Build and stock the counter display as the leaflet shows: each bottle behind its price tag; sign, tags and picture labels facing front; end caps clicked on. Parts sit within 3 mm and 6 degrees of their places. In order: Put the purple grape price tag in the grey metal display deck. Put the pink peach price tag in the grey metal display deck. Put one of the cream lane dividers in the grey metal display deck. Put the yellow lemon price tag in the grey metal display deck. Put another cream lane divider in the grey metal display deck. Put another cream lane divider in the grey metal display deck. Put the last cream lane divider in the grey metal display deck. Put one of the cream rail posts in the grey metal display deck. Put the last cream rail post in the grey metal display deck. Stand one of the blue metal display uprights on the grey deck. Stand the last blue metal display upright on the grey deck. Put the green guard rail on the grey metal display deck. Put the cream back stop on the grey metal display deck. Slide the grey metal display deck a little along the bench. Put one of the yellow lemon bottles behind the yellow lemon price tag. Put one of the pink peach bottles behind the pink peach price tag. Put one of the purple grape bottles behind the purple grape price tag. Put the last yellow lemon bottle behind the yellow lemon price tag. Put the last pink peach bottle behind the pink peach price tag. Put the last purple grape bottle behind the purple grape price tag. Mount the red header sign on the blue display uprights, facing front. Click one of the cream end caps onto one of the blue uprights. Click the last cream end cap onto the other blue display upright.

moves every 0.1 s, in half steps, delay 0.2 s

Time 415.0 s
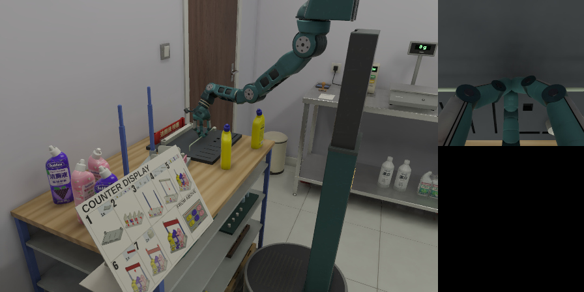C524 R480665655501600500580499559000t500494653i506504652m490506652e543598623

Rt500515492i483490488m515491490
Rt500516491i482489487m516491489
Rt500517490i481489486m517490488
Rt500518489i480488485m518490487
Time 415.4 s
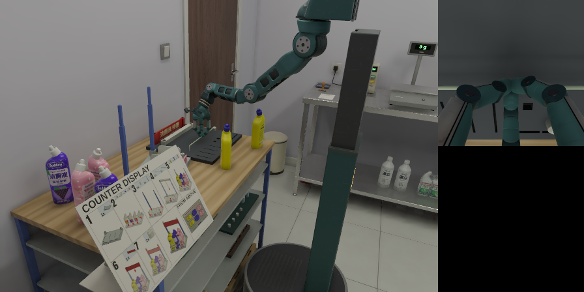C524 R480665655501600500580499559000t500494652i506503651m493504650e543598623

Rt500519488i479488484m519489486
Ri478487483m520489485
Rt500520487i477487482m521488484
Rt500521487i476486481m522488483
R500500500
R500482500
R499460498t500518489i479488484m519489486
R495448482497498499500t500515492i483490488m515491490
R488450459495494499500
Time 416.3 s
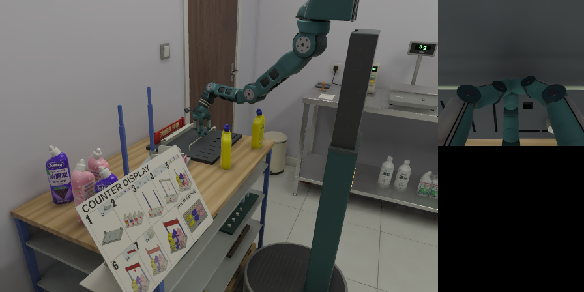C524 R480664655501600500580499559000t500495652i506503651m493504650e543598623

R480458429494490497500t500515491
R473466407493486495500
R467474394493486495500
R465480391494486497500
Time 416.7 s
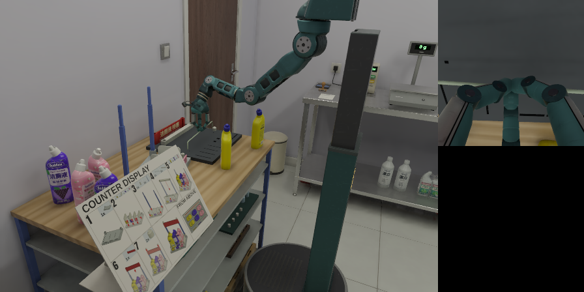C524 R478654648502600498578500562000t500494653i506503652m493504651e543600620

R466484388497486495500
R467486390500488496500
R464486389501490497500
R465488391501490497500
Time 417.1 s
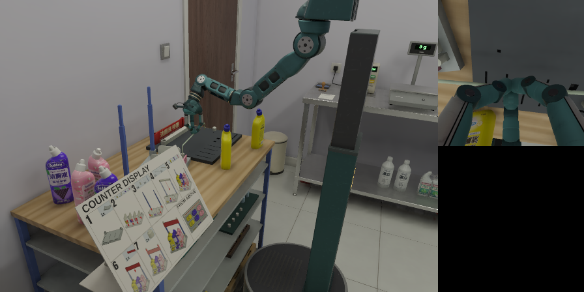C524 R471650625505600494572500570000t500494653i506503652m493504651e538601611

R466486388501490497500
R466488388501492497500
R468488387502494499500
R472490387504496502500
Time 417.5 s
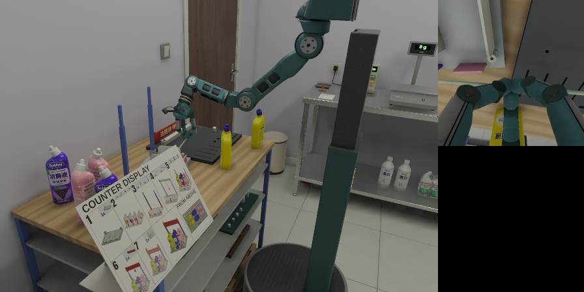C524 R464647603508600496566498575000t500494653i506503652m493504651e533600600

R476492389504498507500
R479496390503498510500
R484502403501500511500
R488512419501500511500
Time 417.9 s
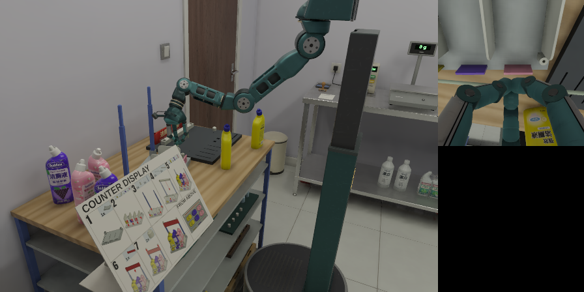C524 R457645580507600499564496577000t500494653i506503652m493504651e529598589

R495526450
R498534480500500504500
R501524497
R501510502
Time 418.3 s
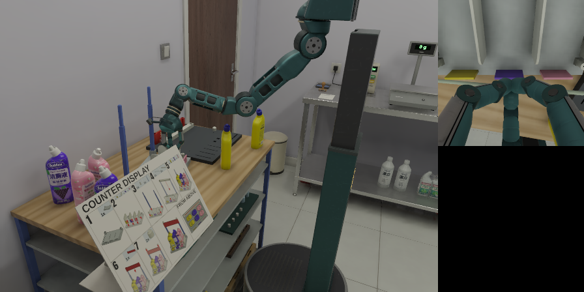C524 R454647563501600500564499577000t500494653i506503652m493504651e530599580

hold
hold
R500500500496500498500
R498502501493498495500
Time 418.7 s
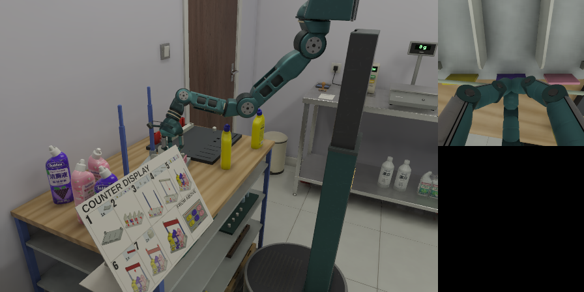C524 R454651563500600500564500577000t500494653i506503652m493504651e531600580

R498504504489498493500
R500506504487496494500
R499504503487496494500
R501502502490498494500
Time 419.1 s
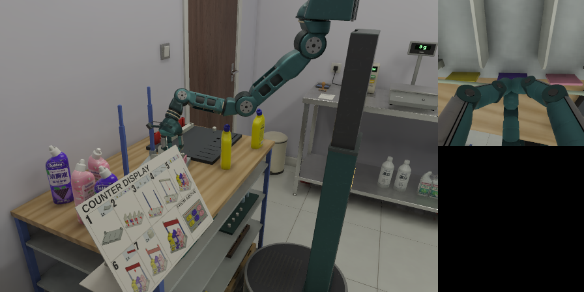C524 R454651562503600496563501578000t500494653i506503652m493504651e529599581

hold
hold
hold
R500502500499500498500
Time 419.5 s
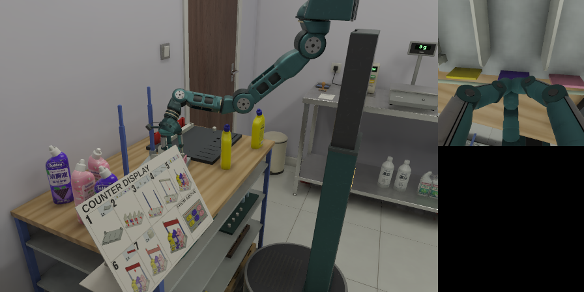C524 R454652563507599489562504578000t500494653i506503652m493504651e528597583

R500506500
R500508500499500498500
R500506500
R500504500
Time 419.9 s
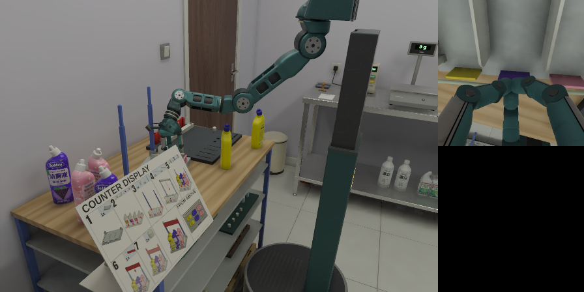C524 R454652563508599489562504578000t500494653i506503652m493504651e527596583

hold
R500502500
hold
hold
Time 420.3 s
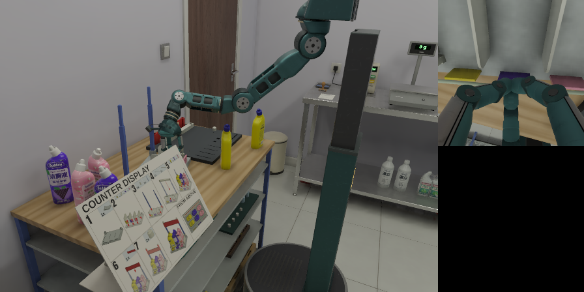C524 R454653563508599488562504578000t500494653i506503652m493504651e527596583

R499500498
R502502499
hold
hold
hold
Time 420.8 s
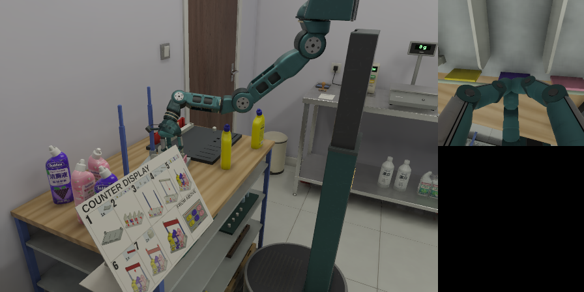C524 R454653563508599488562504578000t500494653i506503652m493504651e527596583

R498504501
R498508501
R500510500
R500510500
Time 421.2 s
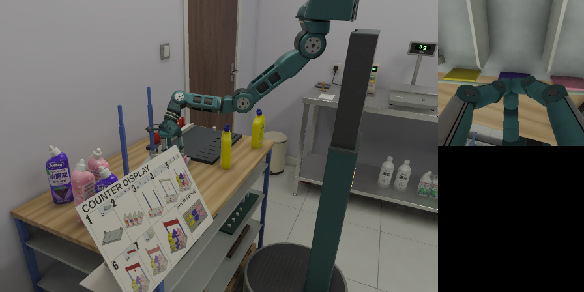C524 R455654563508599488562504578000t500494653i506503652m493504651e527596583

R500512500
R500510500
R503508501
hold
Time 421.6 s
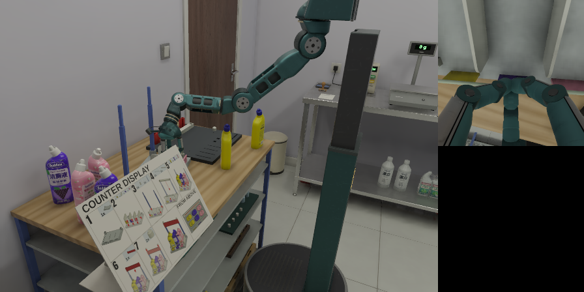C524 R454656563508599488562504578000t500494653i506503652m493504651e527596583

R500502500
hold
hold
hold
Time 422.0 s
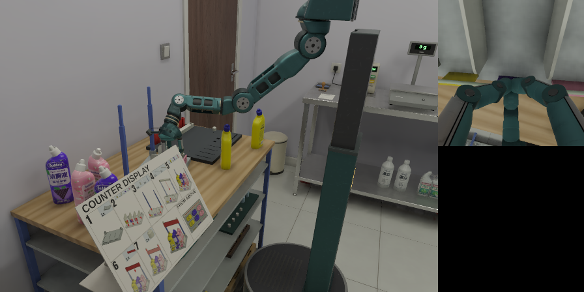C524 R455657563508599488562504578000t500494653i506503652m493504651e527596583

Rt500513492i485491489m513492491
Rt500503496i495497495m504497496
Rt500491499i506504499m494503500
Rt500488500i510506501m491505502
hold
Rt500494501
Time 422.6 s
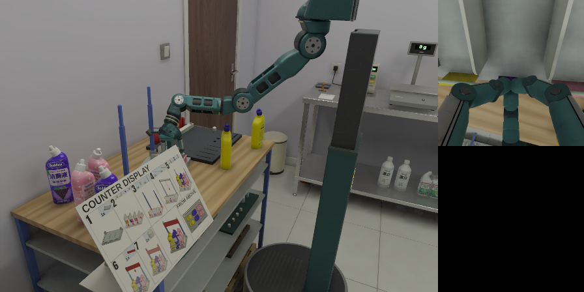C524 R455657563508599488562504578002t500490651i508505650m492505650e527596583

Rm497502501
hold
hold
hold
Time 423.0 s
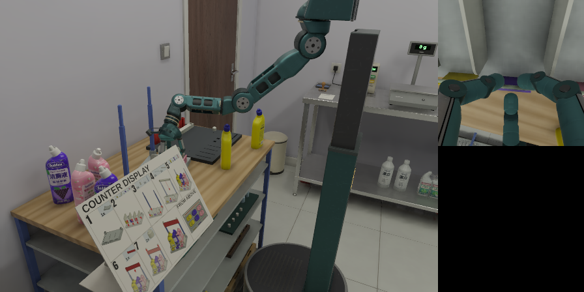C524 R455657563508599488562504578020t500482652i516509652m484509653e527596583

hold
hold
R500488500
R500468500
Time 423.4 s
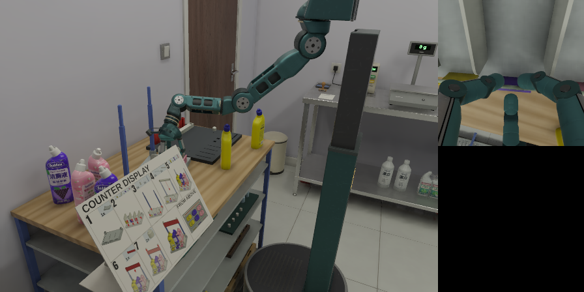C524 R455657563508599488562504578020t500481652i516509652m484509653e527596583

R502452508499502498500t500494500i505503500m495503500
R505444520499508494500t500492500i507504500m493504500
R511446540499514489500
R515452563497524486500m497502500
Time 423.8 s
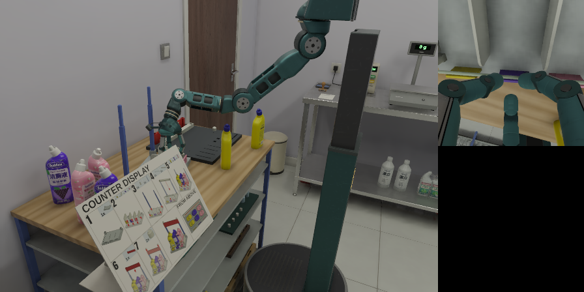C524 R455652563508599488562504578022t500480652i517510652m483510653e527596584

R521462580497530486500
R523470588498534488500
R518476589501536493500
R506482587503538498500
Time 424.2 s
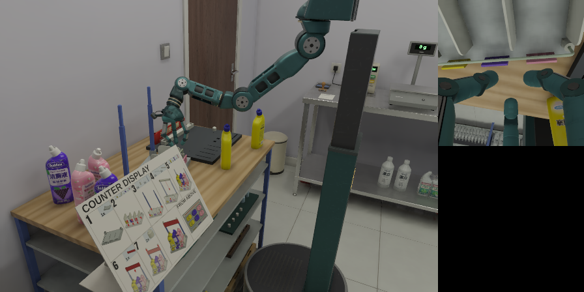C524 R458641577514598484576500565036t500474652i523513652m477513653e528597589

R490490584505536501500
R475494586507536505500
R465494589508536507500
R461496589509536508500
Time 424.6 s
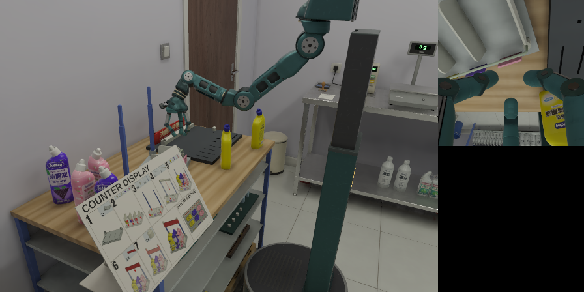C524 R459638595511598482590498543036t500474652i523513652m477513653e530598597

R458496588510536510500
R459496586511534512500
R462494584512534514500
R462494584512532516500
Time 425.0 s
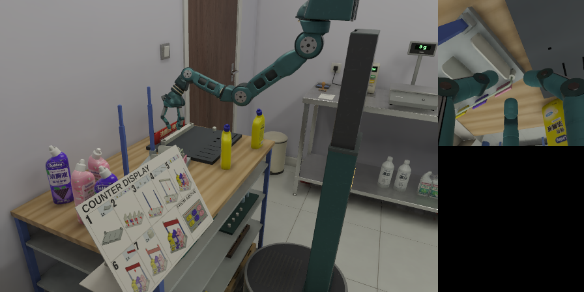C524 R452637611502599486598501522036t500474652i523513652m477513653e529595603

R465496580513532518500
R468496578513530518500
R472496569512526516500
R478496554508522514500
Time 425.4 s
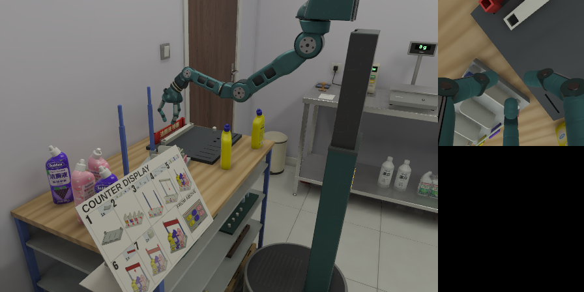C524 R443636630488599496599512496036t500474652i523513652m477513653e528592608

R486498536505514509500
R493498516503506505500
hold
hold
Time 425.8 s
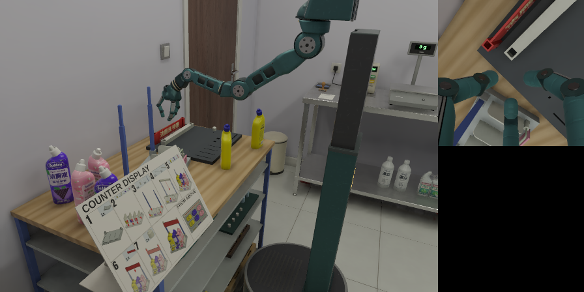C524 R439636641480598503597520484036t500474652i523513652m477513653e528591610

hold
R500504500
R500516500e500514500
R500532500e500532500
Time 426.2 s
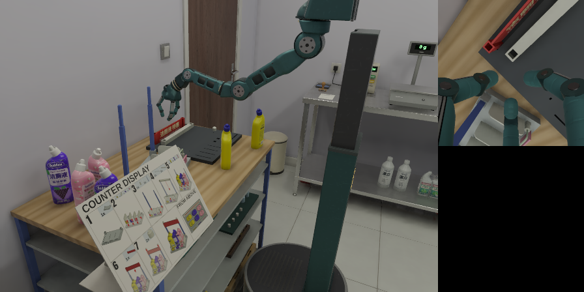C524 R438635641479598504596521484036t500474652i523513652m477513653e528591610

R502546499e500544500
R500552500e500544500
R500552500e500542500
R500542500e500542500
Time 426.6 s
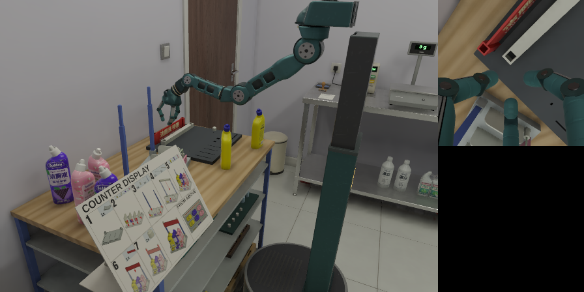C524 R438643641479598504596521484036t500474652i523513652m477513653e528596610

R500538500e500542500
R500540500e500542500
R500542500e500542500
R500540500e500542500
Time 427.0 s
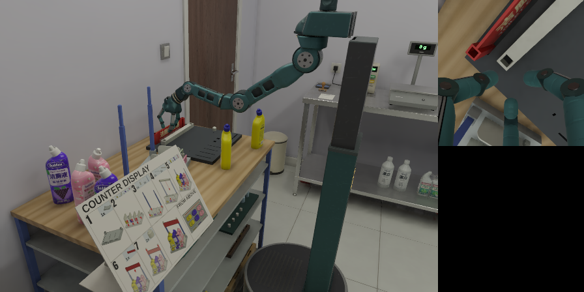C524 R438652641479598504596521484036t500474652i523513652m477513653e528605610

R500534500e498540501
R500524500e498536501
hold
hold
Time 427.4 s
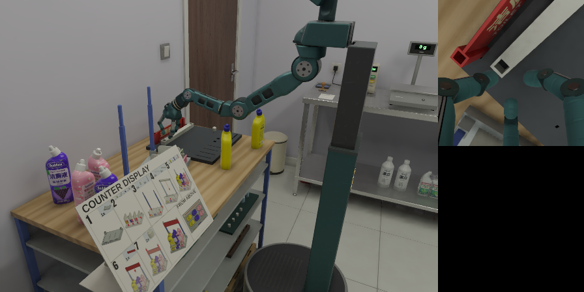C524 R438660641479598504596521484036t500474652i523513652m477513653e528613610

hold
hold
hold
R501520502
R501536502
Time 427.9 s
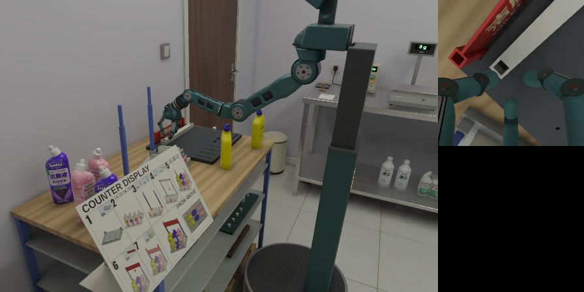C524 R438660641479598504596521484036t500474652i523513652m477513653e528616610

R502542503
R503534501
R514520497
R526508492
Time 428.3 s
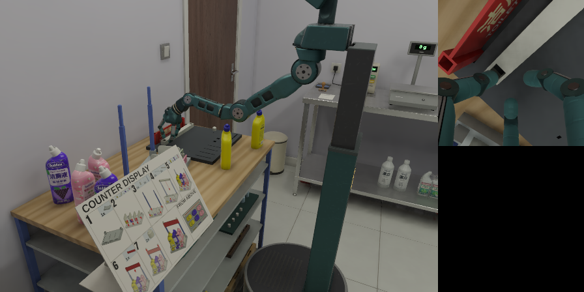C524 R439666641479598504596521484036t500474652i523513652m477513653e528616610

R534500492
R536500491501500497500
R536500491
R534502492
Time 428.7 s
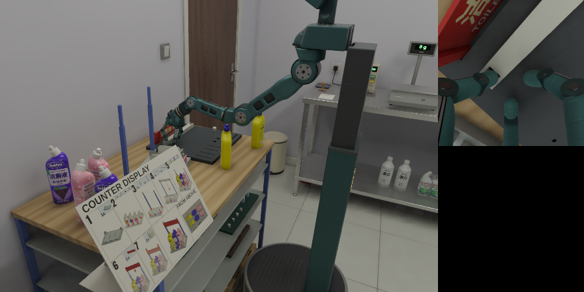C524 R443668640479598504596521484036t500473652i523513652m477513653e532621609

R534502492
R536500491
R536500491
R530500492
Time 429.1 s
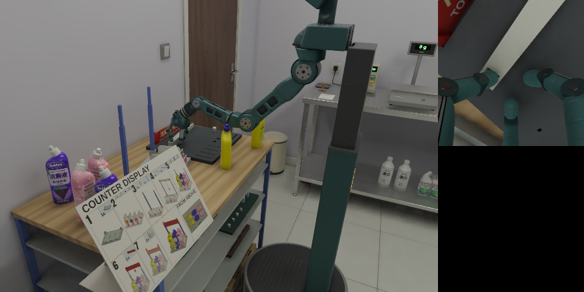C524 R450668638480598504597520484036t500473652i523513652m477513653e538627606

R519500496
hold
hold
hold
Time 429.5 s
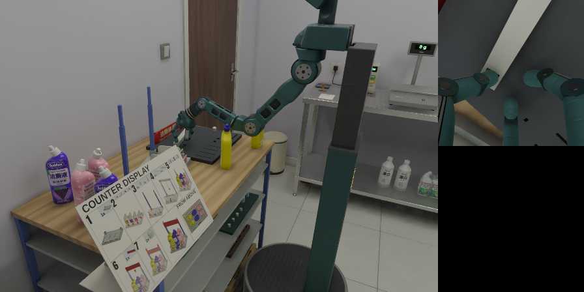C524 R456668636480598504597520484036t500473652i523513652m477513653e543631605

R497484499
R495470503t500497500i503501500m497502500
R493462511t500492500i507504500m492504500
R494468526t500492500i508504500
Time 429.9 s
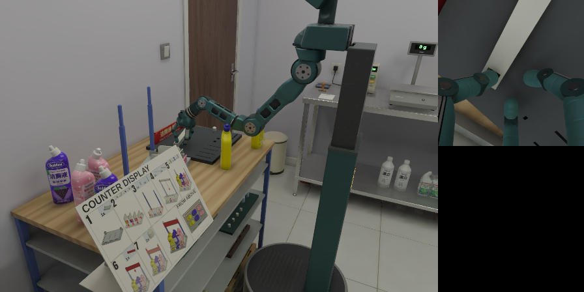C524 R456666637480598504597520484036t500473652i523513652m477513653e543631605

R494476550497500495500
R492486571497500490500
R490496584498500492500
R494506582498500497500
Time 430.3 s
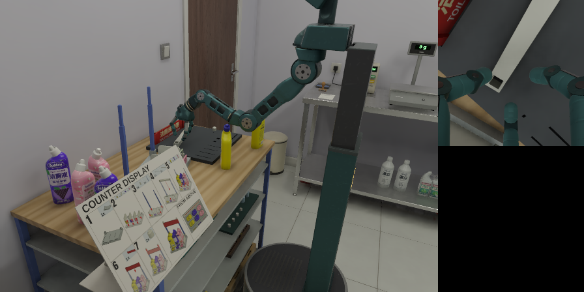C524 R455661644483598503597518484052t500465652i530517652m470517653e539627609

R501512562499500498500
R505512541501500497500
R504510519
hold
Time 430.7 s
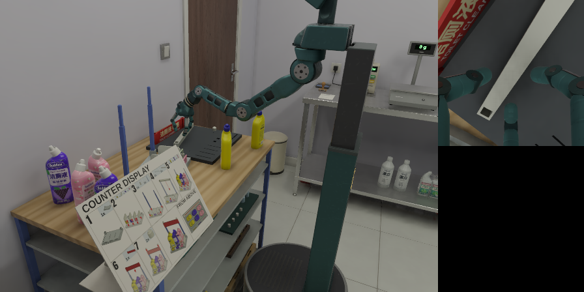C524 R454662658486599501598514484053t500465652i531518652m470517653e534618619

hold
hold
R500516500
R501532502
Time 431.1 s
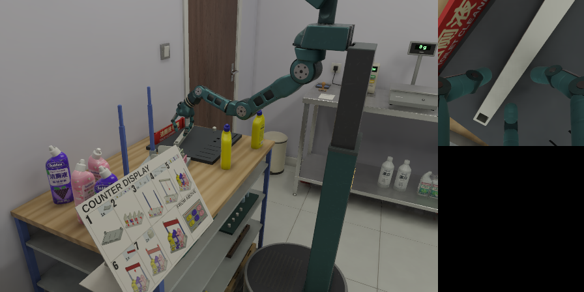C524 R455663660487599502598513484053t500465652i531518652m470517653e534617620

R503540501502502499500
R501532502503502501500
R500518500
hold
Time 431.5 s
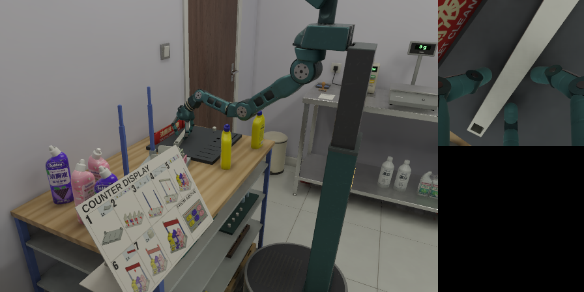C524 R455669660487599503598513483053t500465652i531518652m470517653e535618620

hold
Rt500503500i498499500m503498500
Rt500505500i496498500m505497500
hold
Rt500505500i496498500m505497500
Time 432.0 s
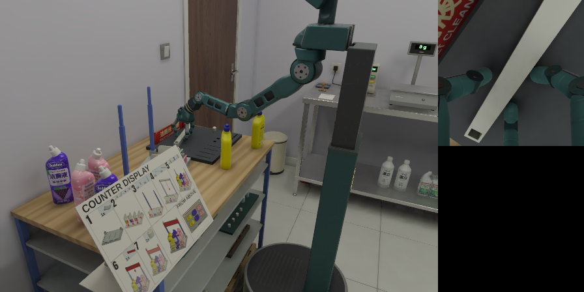C524 R455670660486599503598514483051t500466652i530517652m471517653e535618619

Rt500505500i496498500m505497500
Rt500505500i496498500m505497500
Rt500502500i496498500m505497499
Rt500499500i496498500m506497499
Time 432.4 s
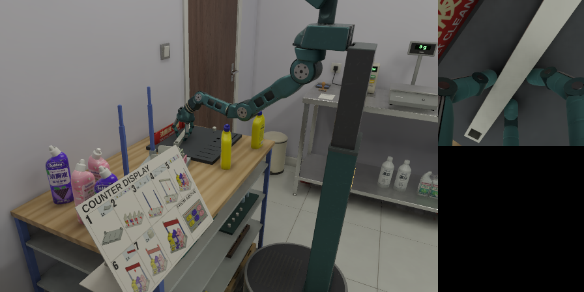C524 R455670660486599503598514483040t500472653i525515652m476514653e535618619

Ri496498500m506496499
Ri496498500
Ri496498500m505497500
Ri496497500m500500499
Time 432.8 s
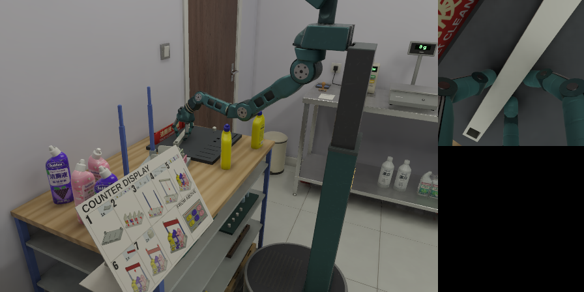C524 R455670660486599503598514483035t500471653i522513652m480512653e535618619

Ri495497500
hold
Ri495497499
Ri494497499
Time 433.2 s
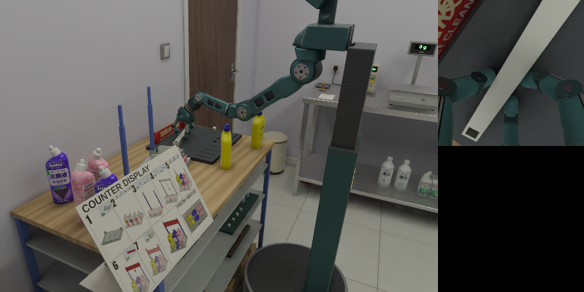C524 R455670660486599503598514483032t500470653i519511653m481511653e535618619

Ri494496499
hold
Ri493496499
hold
Ri493496498
Ri492495498
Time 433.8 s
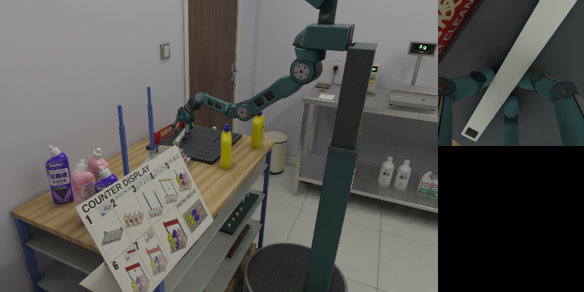C524 R455670660486599503598514483030t500469653i515509654m481511652e535618619

hold
Ri492495498
Ri491495498
Rt500515495i482489489m513492494
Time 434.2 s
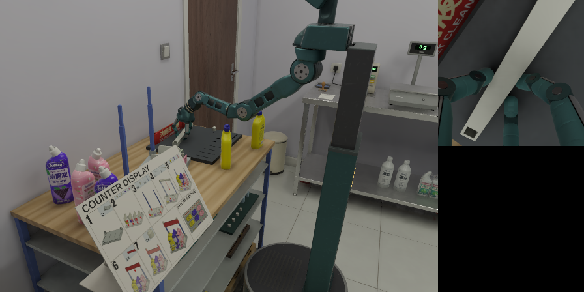C524 R455670660486599503598514483029t500468654i512507655m481511652e535618619

Rt500527488i469482475m527485483
Rt500536481i461477461m534480473
Rt500536481i463478463m524486480
Ri468481468m518489485
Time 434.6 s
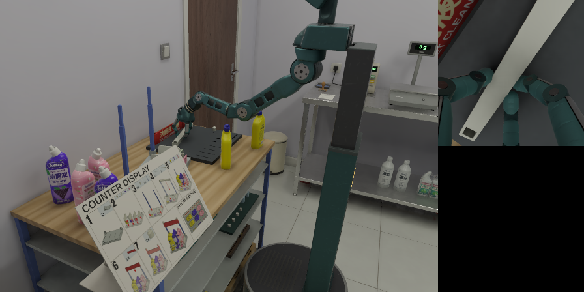C524 R455670660487599503598514483016t500467653i507504653m493504646e535618619

Ri469481469m518489486
Ri469481469m518489486
Ri469481469m517489486
Ri469480470m517488486
Ri470480470m517488486
Ri470480470m517488486
Ri470479470m517488486
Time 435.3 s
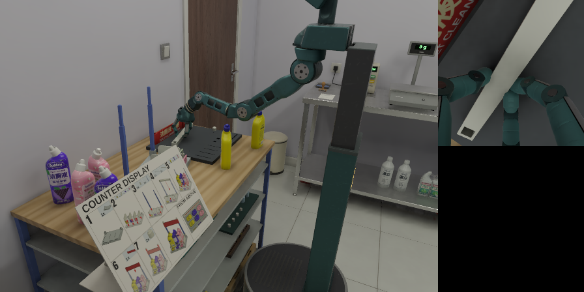C524 R455670660486599503598514483014t500467653i506503652m494503646e535618619

Ri470479470m516488487
R500496500i470479470m516487487
R500478500i471479470m516487487
R499456498i471478470m516487486
R500430496t500538480i472478470m515487486
R500412491i472478470m515486486
R498396488498498501500i472478471m515486487
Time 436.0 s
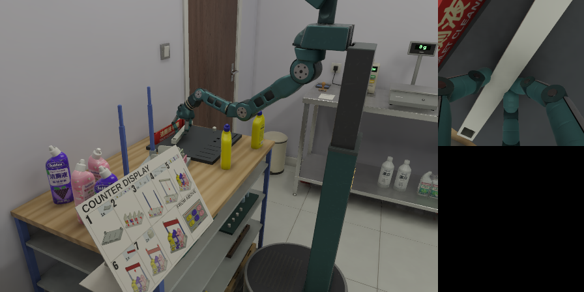C524 R455664660486599503598514483014t500467653i505503652m494503646e535618619

R497392486i472478471m515486487
R497390483i472478471m514486487
R497390483500498500500i473477471m514486487
R497392483i473477471m514486487
